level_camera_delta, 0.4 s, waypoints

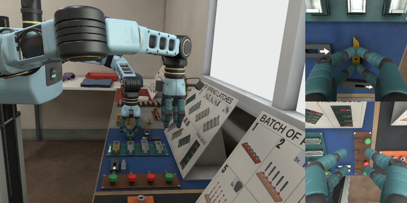R 67 229 703, 0 100 0, 10 0 -100, 29, tips 19 -23 131, 19 23 131, -19 23 131, -19 -23 131. L -82 393 1005, 0 100 0, -100 0 -10, 0, tips 18 7 130, 19 -8 130, -19 -8 130, -19 7 130. Base. Camera 419, 1 24 97, 100 -4 0

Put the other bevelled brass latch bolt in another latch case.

R500500500500500500499t500501500i500499500m500499500r500501500 L503481495500500500500t500492497i500511495m500510495r500489495 B500500500
